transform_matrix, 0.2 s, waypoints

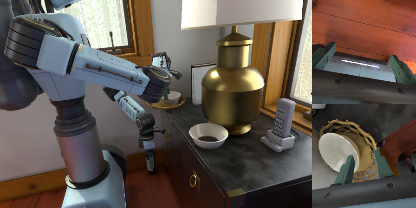R 442 156 635, 19 32 -93, -45 -81 -37, 40. L 293 19 362, 0 0 -100, 0 -100 0, 110. Camera 197 -754 955, 18 91 -36, 97 -23 -8
right matrix: 0.873 -0.448 0.195 0.442 -0.488 -0.812 0.319 0.156 0.015 -0.373 -0.928 0.635; gripper: 0.040
left matrix: 1.000 0.000 0.000 0.293 0.000 -1.000 -0.001 0.019 0.000 0.001 -1.000 0.362; gripper: 0.110

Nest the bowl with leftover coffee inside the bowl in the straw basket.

right matrix: 0.827 -0.520 0.214 0.441 -0.562 -0.770 0.301 0.105 0.008 -0.369 -0.929 0.645
left matrix: 1.000 0.000 0.000 0.293 0.000 -1.000 0.000 0.019 0.000 0.000 -1.000 0.362
